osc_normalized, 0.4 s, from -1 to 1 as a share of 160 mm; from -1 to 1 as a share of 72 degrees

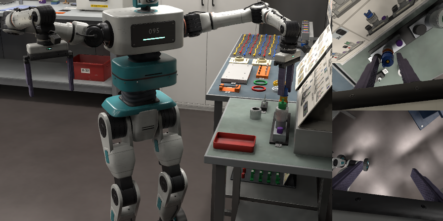R 342 -487 246, 0 0 -100, 0 -100 0, 128. L 483 436 135, 0 0 -100, 35 -94 0, 48. Base. Camera 1883 -815 771, -83 42 -37, 45 89 -1

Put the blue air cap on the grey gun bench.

[0.000, 0.000, 0.000, 0.000, 0.000, 0.000, -1.00, 0.000, 0.000, 0.004, 0.000, 0.000, -0.004, 0.88, 0.000, 0.000, 0.000]
